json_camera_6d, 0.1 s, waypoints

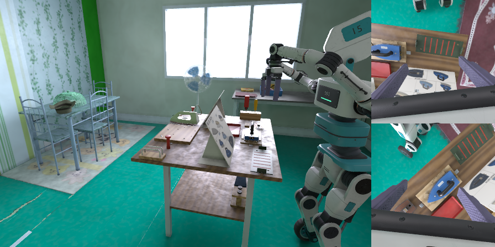R 621 -202 1710, -4 100 2, -91 -3 -42, 128. L 496 -159 1349, 0 95 32, -1 32 -95, 128. Base. Camera 679, 0 -95 -32
{"right": {"position": [0.621, -0.202, 1.710], "rotation": [0.422, 0.032, -0.906, -0.906, -0.026, -0.422], "gripper": 0.128}, "left": {"position": [0.496, -0.159, 1.349], "rotation": [1.000, 0.002, -0.012, -0.012, 0.321, -0.947], "gripper": 0.128}, "base": [0.000, 0.000, 0.000]}

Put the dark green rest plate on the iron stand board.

{"right": {"position": [0.606, -0.181, 1.688], "rotation": [0.242, -0.004, -0.970, -0.970, -0.006, -0.242], "gripper": 0.128}, "left": {"position": [0.496, -0.158, 1.348], "rotation": [1.000, 0.002, -0.012, -0.012, 0.321, -0.947], "gripper": 0.128}, "base": [0.000, 0.000, 0.000]}
